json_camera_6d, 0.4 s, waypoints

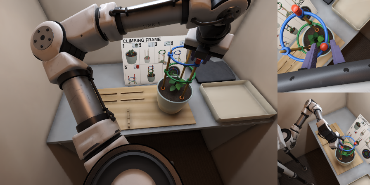R 214 -120 447, 24 23 94, 86 39 -32, 30. Camera 1463, 0 -62 -78
{"arm": {"position": [0.214, -0.120, 0.447], "rotation": [0.444, -0.890, 0.103, 0.863, 0.394, -0.315], "gripper": 0.030}}

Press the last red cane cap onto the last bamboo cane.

{"arm": {"position": [0.210, -0.142, 0.436], "rotation": [0.402, -0.909, 0.113, 0.877, 0.347, -0.332], "gripper": 0.030}}
